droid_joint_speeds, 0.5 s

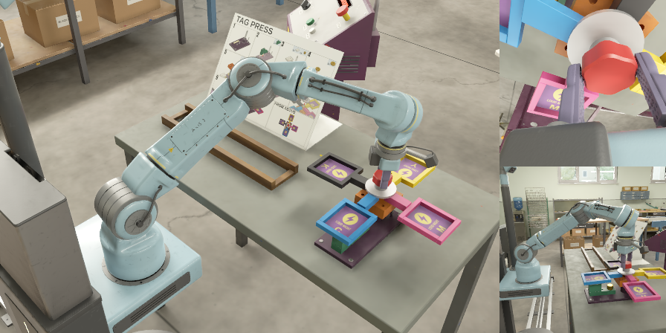R joints 9 54 -69 72 18 102 126, 518 -388 143, 0 0 -100, 76 65 0, 44. Torso joints 453. Base. Camera -394 -836 952, 56 55 -62, 70 -72 0

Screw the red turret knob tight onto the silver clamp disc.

[0.00, 0.00, 0.00, 0.01, 0.00, 0.00, 0.00, 0.19, 0.000, 0.000, 0.000, 0.000]
